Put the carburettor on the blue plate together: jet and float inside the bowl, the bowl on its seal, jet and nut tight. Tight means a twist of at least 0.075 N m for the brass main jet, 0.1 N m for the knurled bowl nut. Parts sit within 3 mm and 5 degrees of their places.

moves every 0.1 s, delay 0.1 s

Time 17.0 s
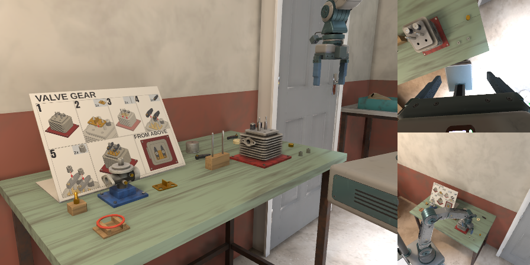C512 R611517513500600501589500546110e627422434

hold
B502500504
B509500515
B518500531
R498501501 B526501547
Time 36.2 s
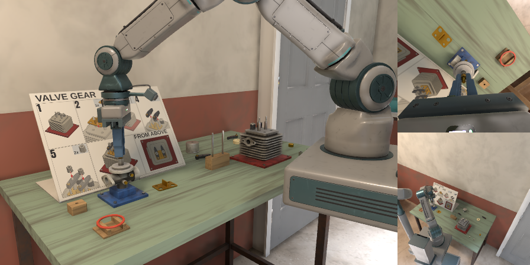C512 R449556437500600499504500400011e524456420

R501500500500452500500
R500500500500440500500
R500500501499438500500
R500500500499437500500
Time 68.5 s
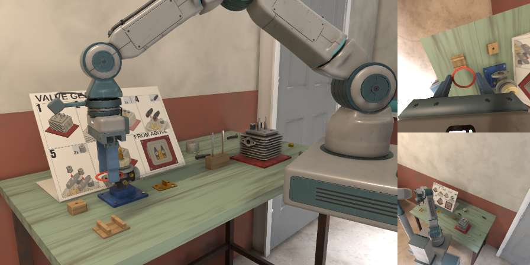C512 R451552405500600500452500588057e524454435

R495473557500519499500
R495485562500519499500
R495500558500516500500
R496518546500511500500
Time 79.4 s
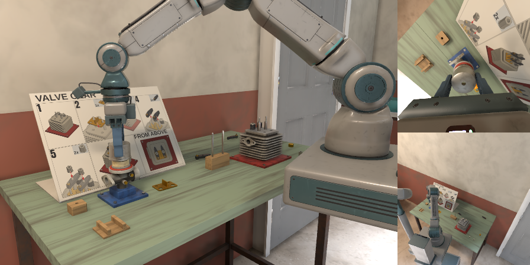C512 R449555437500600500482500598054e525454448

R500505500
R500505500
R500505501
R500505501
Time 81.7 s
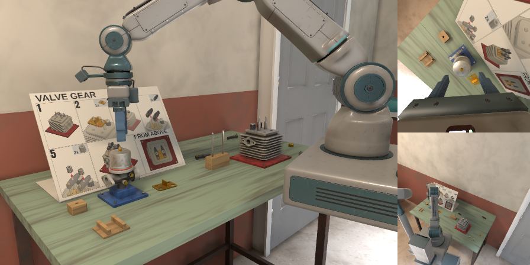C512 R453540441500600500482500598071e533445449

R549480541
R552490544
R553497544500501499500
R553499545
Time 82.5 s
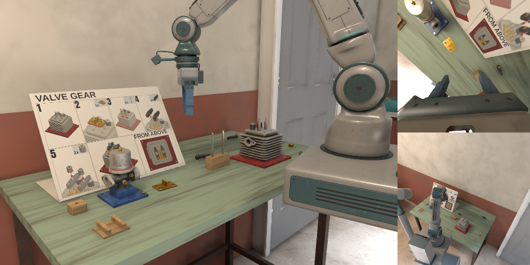C512 R496535478499600500485500599071e566427457

R553500544500501499500
R553501544
R553501544500501500500
R553500544
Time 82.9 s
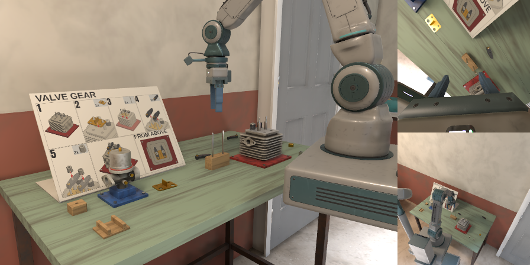C512 R518535496500600500486500599071e577423458

R553500544
R552500544500501499500
R552501544
R552501544500501500500
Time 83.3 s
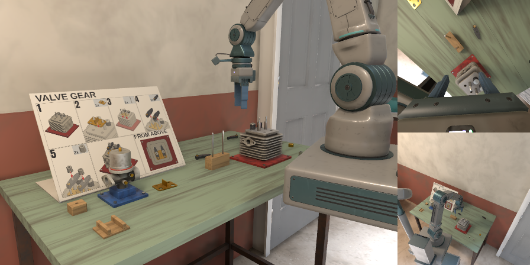C512 R540535515500600499487501599071e583423461

R553501544501501500500
R553501544501501500500
R552501544
R552502544500501500500
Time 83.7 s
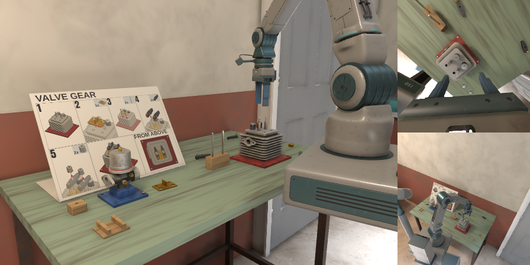C512 R560536531500600500488500599071e586424465

R552503545
R552507544
R549519541500501499500
R544532537
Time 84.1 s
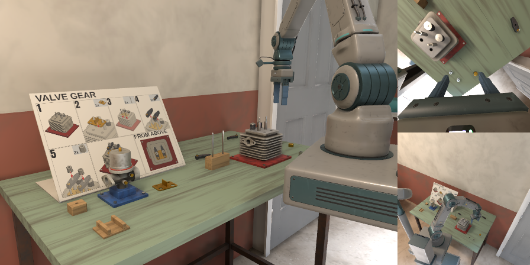C512 R581538549500600499489501599071e591428477

R535547529501501500500
R526556521
R516560513
R508558508
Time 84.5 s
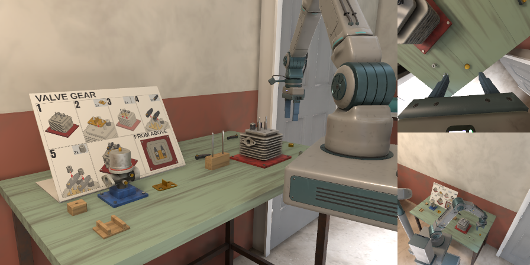C512 R595558561500600499490501599071e595438494

R503545503
R500530501
R499514500
hold
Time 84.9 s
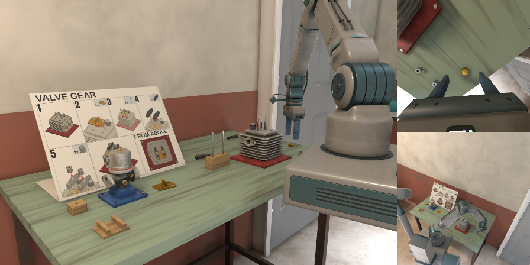C512 R597575562500600500490500599071e597448506

R499500499
hold
hold
hold
R501510502500500500469
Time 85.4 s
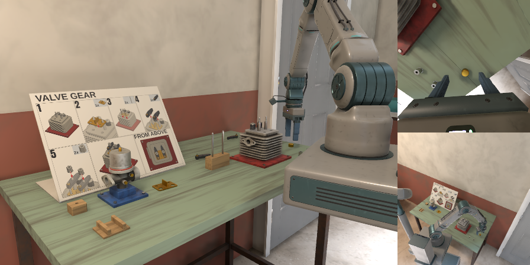C512 R597575562500600500490500599071e596449506

R501519503
R501521502
R500516500
R500509499
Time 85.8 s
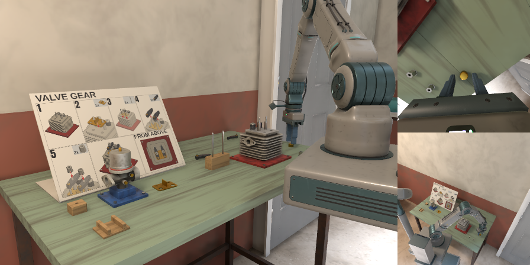C512 R597581563500600500490500599040e597453509

hold
hold
hold
R500500500500500500475
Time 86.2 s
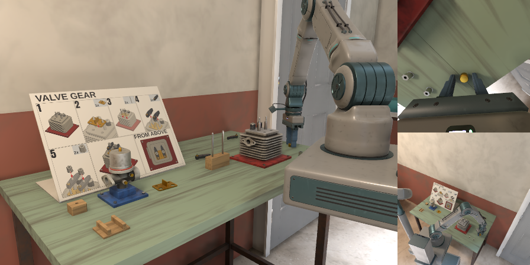C512 R597583563500600500490500599040e597454511

hold
hold
hold
R500494500
R499483500
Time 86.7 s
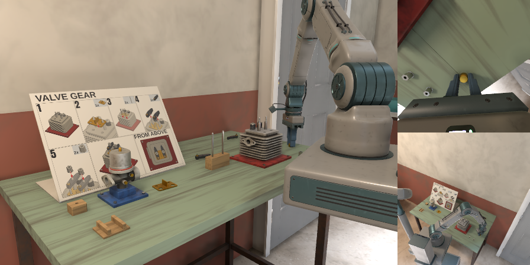C512 R597583563500600500490500599021e597454510

R494469499500500500490
R485457499
R471454498500493500500
R456459498500480500500
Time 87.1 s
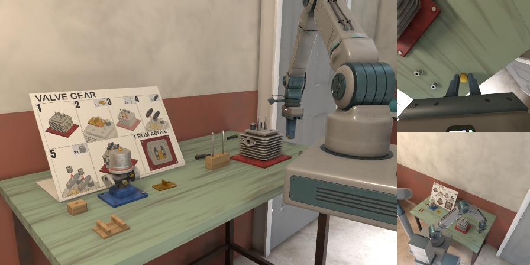C512 R593569563500600500489500599021e594445502

R445470497499470500500
R438480496499467500500
R435487495500466500500
R434492494500466501500
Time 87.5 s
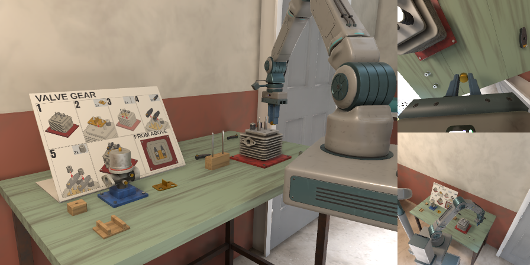C512 R569558561500600500450500586021e587442497

R435494491500466501500
R437494486500466501500
R438493479500466500500
R441493472500466500500
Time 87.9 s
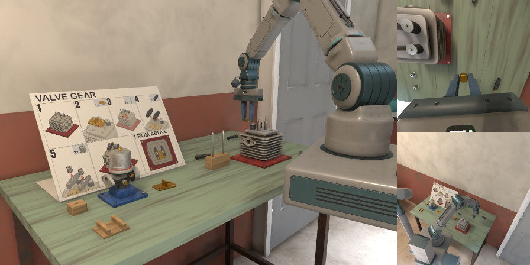C512 R543555556500600500415500552021e578443497

R444493466500466501500
R447492461500466501500
R450492457500466501500
R453492454500467500500
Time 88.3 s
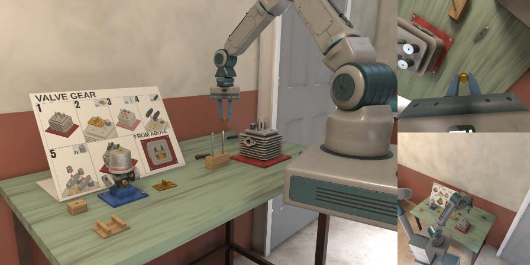C512 R522552544500600500401500511021e573442494

R457492451500467500500
R460492449499466501500
R462493447499466501500
R464493446499466500500
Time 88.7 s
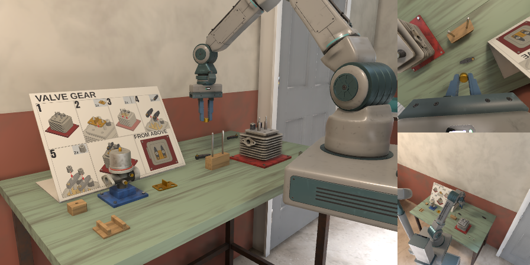C512 R504549523500600500407500463021e567441489

R464493444500466500500
R464493445500466500500
R465493445500467501500
R465493445499467501500
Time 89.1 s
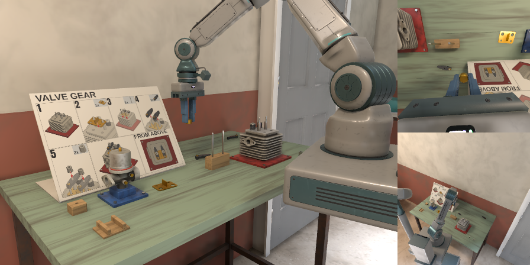C512 R487546497500600500441501420021e559441483

R465493445499466500500
R464493445500466500500
R464493444500468500500
R465493444500472501500
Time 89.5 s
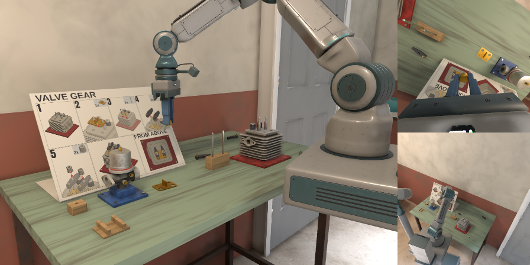C512 R474543477500600500480500402021e551444480

R465494445499481501500e469519491
R464496445499491500500e467521486
R466501447e465521479
R468508450
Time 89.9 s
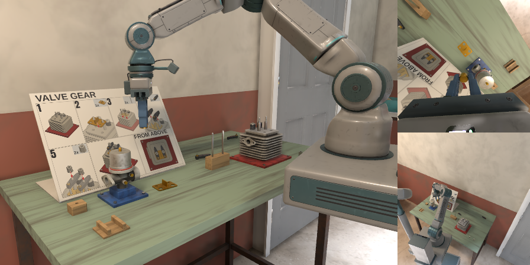C512 R457541451501600500509500400021e535453473

R476514462
R487518480
R495514493500500501500
R499507498
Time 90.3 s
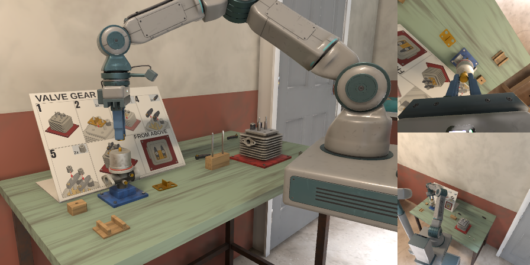C512 R449547438501600500509500400021e526459467

hold
hold
hold
hold
hold
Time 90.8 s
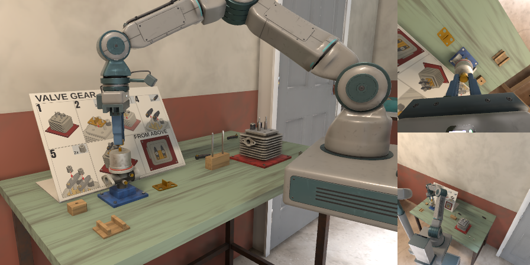C512 R449548437500600500509500400021e526459467

hold
R501502500
R501504500
R501506501
R500505501
R500505500
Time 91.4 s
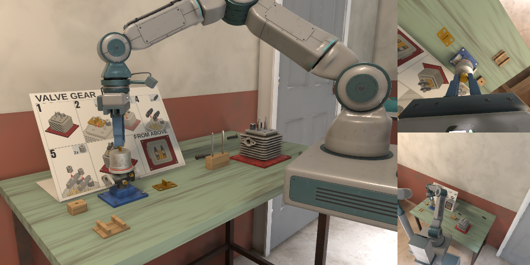C512 R449550437500600500509500400021e526460467

R500504500
hold
hold
R501500501501523500500
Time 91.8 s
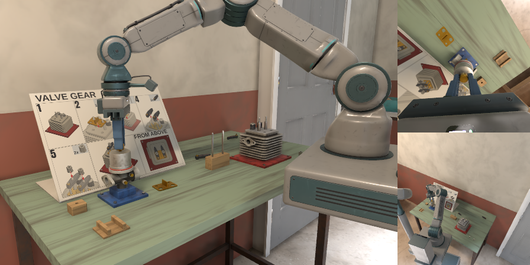C512 R449551437500600500509500400021e526460467

R501501501501547499500
R501501501501558499500
R501501501501559499500
R500501501501559499500
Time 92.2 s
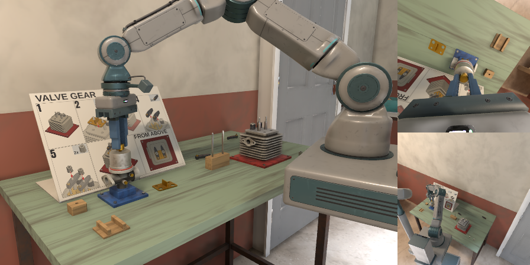C512 R449551437500600499449499414021e526457461

R500501501501559499500
R500501501501559499500
R500501501501559499500
R500501501501559499500
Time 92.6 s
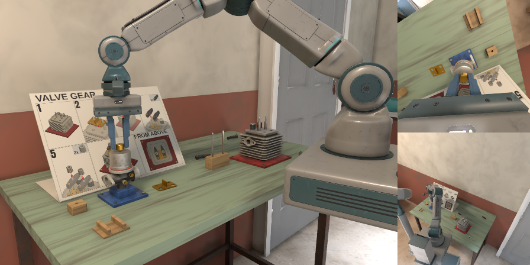C512 R449551437500600499404499471021e526455456

R500501501501559499500
R500501501501559499500
R500501501501559499500
R500501501501559499500
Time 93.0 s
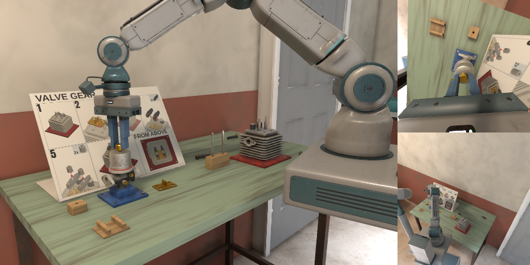C512 R449551437499600499415500553021e526452449

R500501501501558499500
R500501501501558499500
R500501501501559499500
R500501501501559500500
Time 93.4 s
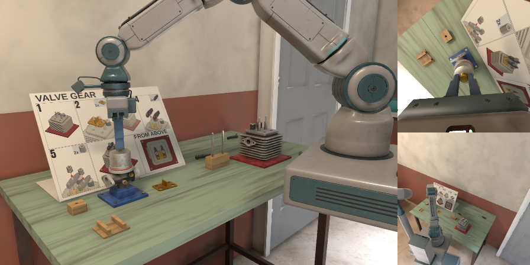C512 R449551437500600500483500598021e526451441

R500501501501559500500
R500501501501558500500
R500501501501558499500
R500501501501559499500
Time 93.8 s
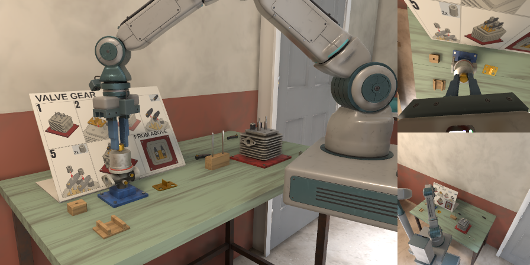C512 R449551437500600499562501578021e526451434

R500501501501559499500
R500501501502558500500
R500501501502558500500
R500501501501559500500
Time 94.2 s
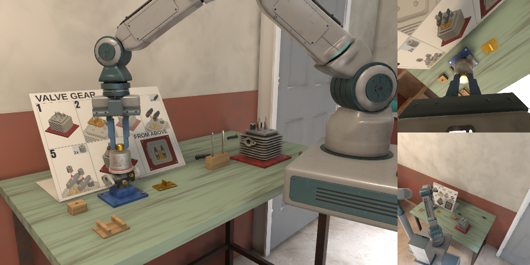C512 R449551437500600500600500495021e526452425

R500501501501559500500
R500501501501558499500
R500501501501558499500
R500500501501559500500
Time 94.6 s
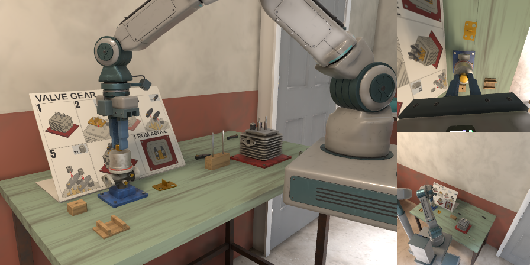C512 R449551437500600500571500429021e526454420

R500500500501555500500
R500500500501535500500
R500500501501514500500
hold
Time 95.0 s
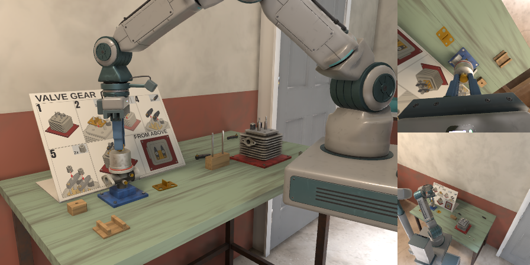C512 R449551437500600500507500400021e525456414

R500500500
R500500500500498500514
R500500500500491500511
R500500500500483500500
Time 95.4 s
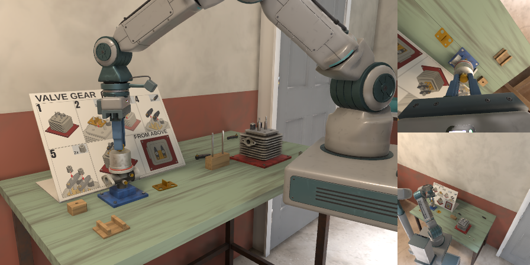C512 R449551437500600499506499400035e525456415

R500499500500473500500
R500499500500464500500
R500500500500454500500
R501500500499446500500
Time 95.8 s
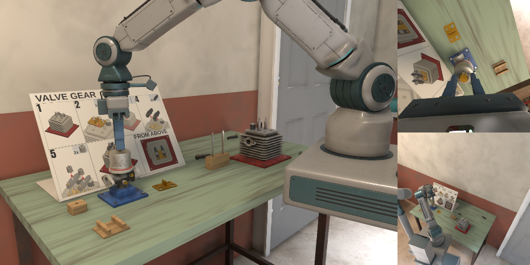C512 R449551437500600500548500412032e526455418

R501500500499442500500
R500500501499441500500
R500500500499441500500
R500500500499441500500
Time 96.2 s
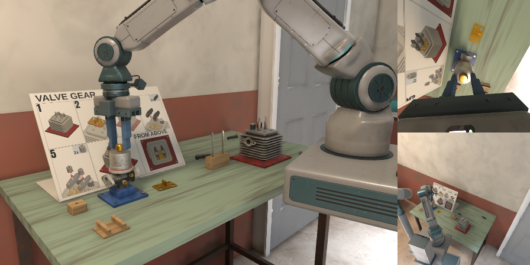C512 R449551437500600500594500466032e526453424

R500500500499441500500
R500500500499442500500
R500500501499442500500
R500500501499441500500
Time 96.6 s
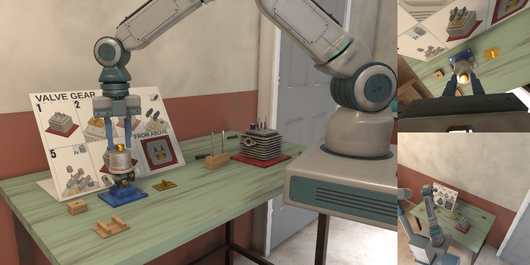C512 R449551437500600500588500548032e526452431

R500500501499441501500
R500500500499441501500
R501500500500441500500
R501500500500441500500
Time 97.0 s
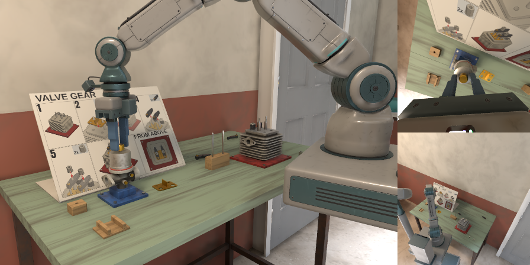C512 R449551437500600500522500597032e526451439

R500500500499442500500
R500500500499442500500
R500500500499441500500
R500500500500441500500
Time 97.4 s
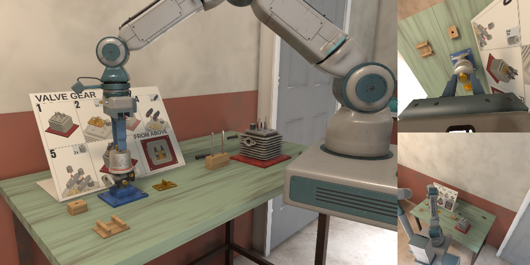C512 R449551437500600500434500575032e526453448

R500500501500441500500
R500500500499441500500
R500500500499441500500
R500500500499441501500
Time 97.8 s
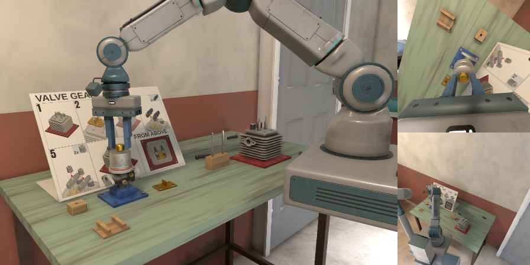C512 R449551437501600500401501510032e526454453

R501499500499441501500
R501500500499442500500
R500500500500442500500
R500500500500441500500
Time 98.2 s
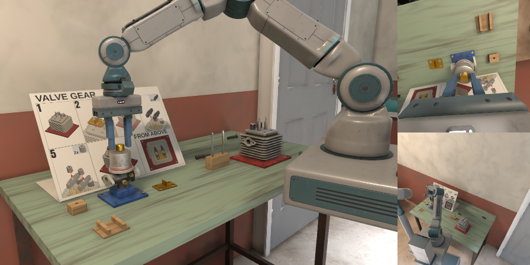C512 R449551437500600500427500432032e526457461

R501500500499441500500
R500500501499445500500
R500500501499465501500
R500500500500486501500
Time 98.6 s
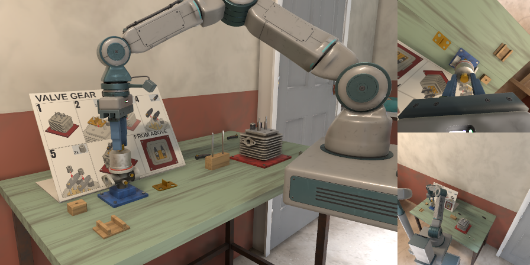C512 R449551438501600500500500400032e525461467

R501500500500498500500
R500500499
R500500500500501500483
R500499500500502500500
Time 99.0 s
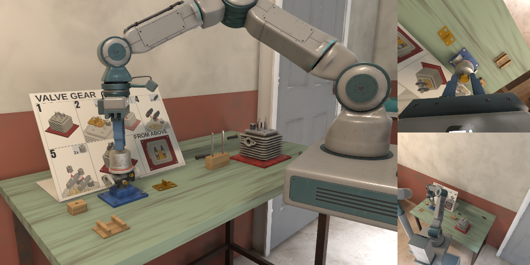C512 R449551437500600500512500401031e525461468

R500499501500507500500
R500500501500525500500
R500500501501544500500
R500500501501555500490
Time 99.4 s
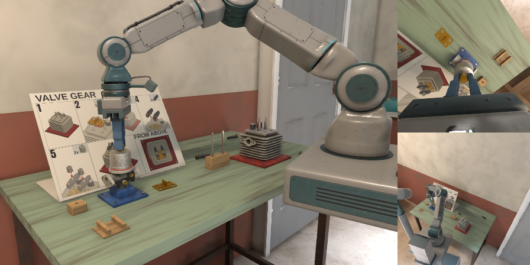C512 R449551437500600500489500401021e526460465

R500500501501558499500
R500500501501559499500
R500500501501560499500
R500500501501560500500
